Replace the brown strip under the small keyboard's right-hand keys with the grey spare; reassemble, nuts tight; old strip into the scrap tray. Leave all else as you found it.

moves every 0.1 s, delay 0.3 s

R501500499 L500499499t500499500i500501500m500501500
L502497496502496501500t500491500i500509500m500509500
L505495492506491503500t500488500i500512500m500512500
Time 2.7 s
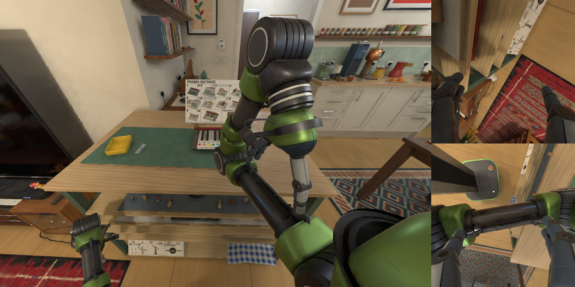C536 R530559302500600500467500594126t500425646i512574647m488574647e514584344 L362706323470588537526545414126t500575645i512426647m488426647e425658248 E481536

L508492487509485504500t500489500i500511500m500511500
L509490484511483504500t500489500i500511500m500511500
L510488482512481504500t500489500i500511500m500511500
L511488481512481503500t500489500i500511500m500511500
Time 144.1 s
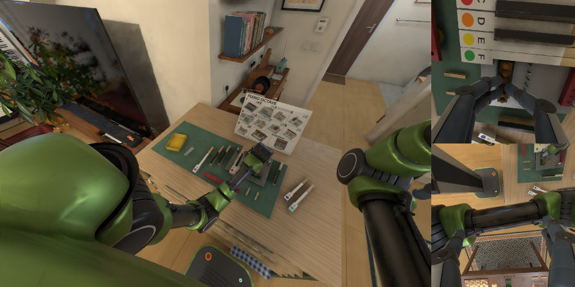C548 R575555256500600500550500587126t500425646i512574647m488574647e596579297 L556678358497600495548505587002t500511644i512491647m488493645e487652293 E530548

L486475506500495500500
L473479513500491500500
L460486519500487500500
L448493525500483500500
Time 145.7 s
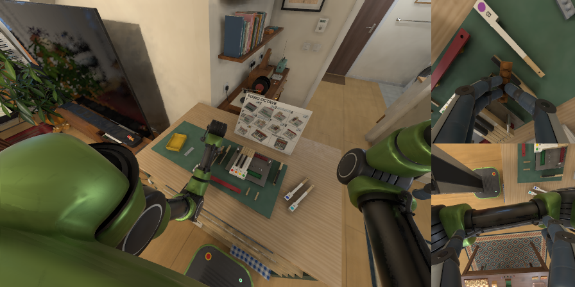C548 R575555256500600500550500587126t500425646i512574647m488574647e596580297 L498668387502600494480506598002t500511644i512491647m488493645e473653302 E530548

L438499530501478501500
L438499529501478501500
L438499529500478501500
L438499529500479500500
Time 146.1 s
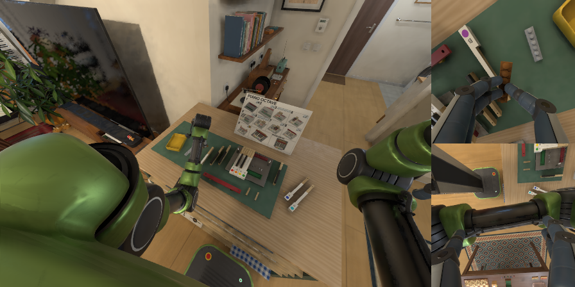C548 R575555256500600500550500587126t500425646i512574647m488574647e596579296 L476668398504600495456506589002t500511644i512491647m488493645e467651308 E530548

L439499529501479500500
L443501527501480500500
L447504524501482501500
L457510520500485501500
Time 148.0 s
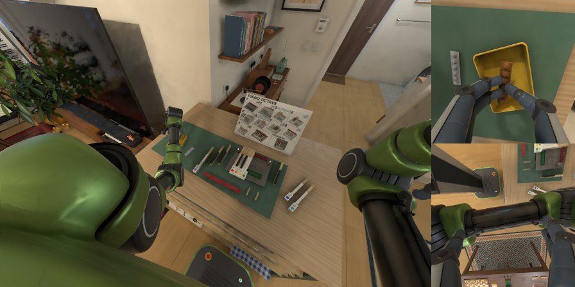C548 R575555256500600500550500587126t500425646i512574647m488574647e596579296 L432677419505600497416506554002t500511644i512491647m488493645e452639327 E530548

L498506505
L498511505
L499514502
L500514500
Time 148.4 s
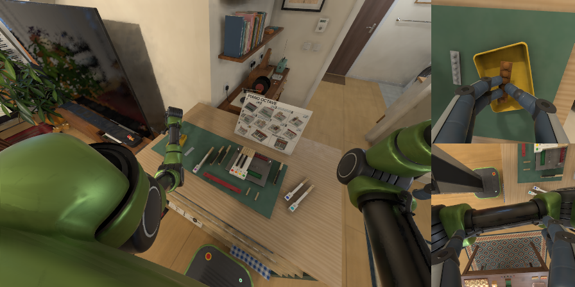C548 R575555256500600500550500587126t500425646i512574647m488574647e596579296 L432677420505600497416506554002t500511644i512491647m488493645e452639327 E530548

L500513499
L500510499
L500507498
L500503498
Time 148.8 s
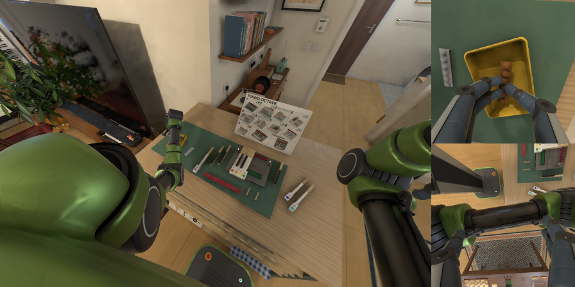C548 R575555256500600500550500587126t500425646i512574647m488574647e596579296 L432682421506600497416506554002t500511644i512491647m488493645e452638327 E530548

hold
hold
hold
Lt500492497i500509496m500503498
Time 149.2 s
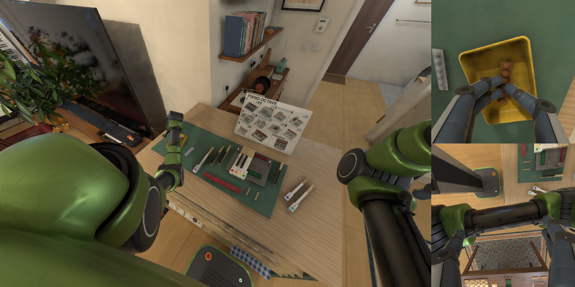C548 R575555256500600500550500587126t500425646i512574647m488574647e596579296 L432685421506600498416506554002t500511644i512491647m488493645e452639327 E530548

Lt500498499i500503498m500498500
Lt500504501i500496499m500493501
Lt500506502i500494500m500491502
Lt500506502i500493501
Li500496501m500496501
L501497499t500501500
L501495499
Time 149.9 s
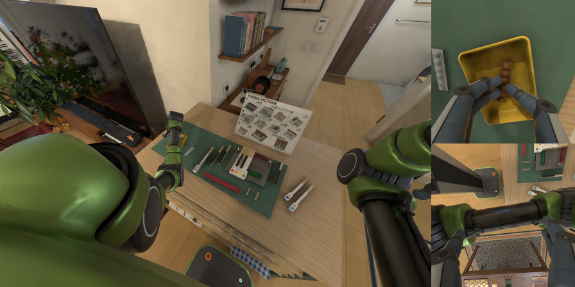C548 R575555256500600500550500587126t500425646i512574647m488574647e596579296 L431685421506600498416506554009t500514645i512488646m488488645e452639327 E530548

L501489499
L500483498
L503477496
L509474491500501500500
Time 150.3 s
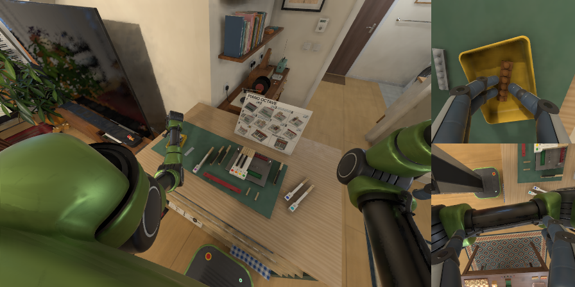C548 R575555256500600500550500587126t500425646i512574647m488574647e596579296 L432685421505600498416506554015t500517646i512484647m488484646e452639327 E530548

L520476484
L531482475500502501500
L539490469
L543496466499502501500
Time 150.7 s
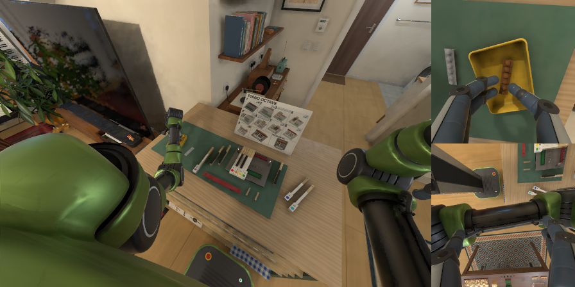C548 R575555256500600500550500587126t500425646i512574647m488574647e596579296 L433678420505600498416506555015t500517645i512484647m488484646e453639327 E530548

L540502468
L535507472499502500500
L526512479
L517515486
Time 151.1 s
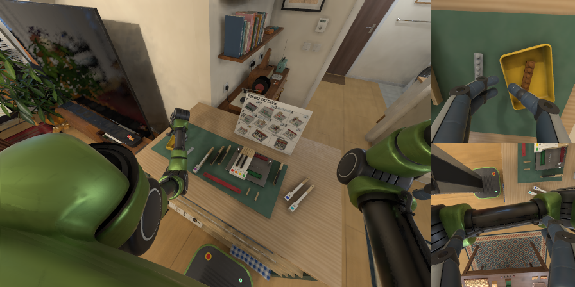C548 R575555256500600500550500587126t500425646i512574647m488574647e596579296 L444674411504600498417505556015t500517645i512484647m488484646e458644320 E530548

L509514492
hold
hold
hold
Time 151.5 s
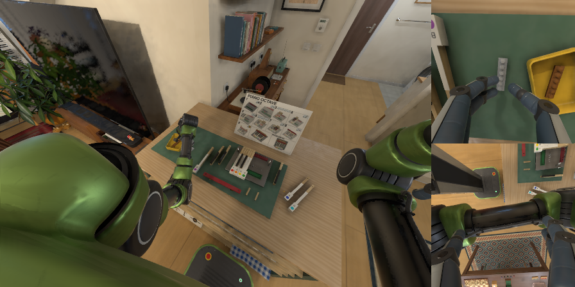C548 R575555256500600500550500587126t500425646i512574647m488574647e596580297 L455678403504600497418505558015t500517645i512484647m488484646e461649312 E530548

hold
L500506499t500498500i500502500m500501500
L500512499t500494498i500505498m500504499
L500517499t500498499i500502499m500501499
L500516499t500494498i500505499m500505499
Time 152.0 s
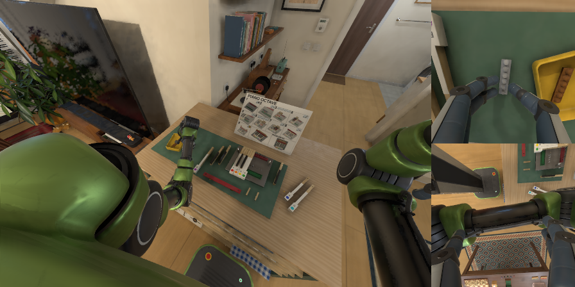C548 R575555256500600500550500587126t500425646i512574647m488574647e596579296 L456680403504600497418505558015t500517645i512484647m488484646e462649312 E530548

L500514499t500502501i500498501m500500501
L500510499i500498501
Lm500498501
L500502498
